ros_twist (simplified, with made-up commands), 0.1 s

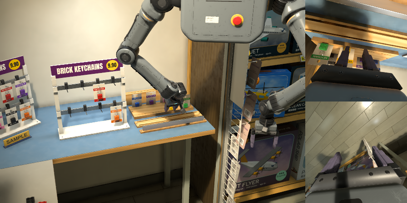R 50 -240 27, 0 0 -100, 0 100 0, 94. L 325 250 53, 53 28 -80, -47 88 0, 41. Base. Camera -1506 30 992, 89 16 -44, 17 -99 -1

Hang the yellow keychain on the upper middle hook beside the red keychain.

right_twist: {linear: {x: 0.000, y: 0.000, z: 0.000}, angular: {x: 0.00, y: 0.00, z: 0.00}}
right_gripper: {position: 0.094}
left_twist: {linear: {x: 0.080, y: -0.056, z: -0.015}, angular: {x: 0.00, y: 0.00, z: 0.00}}
left_gripper: {position: 0.041}
cmd_vel: {linear: {x: 0.000, y: 0.000}, angular: {z: 0.00}}
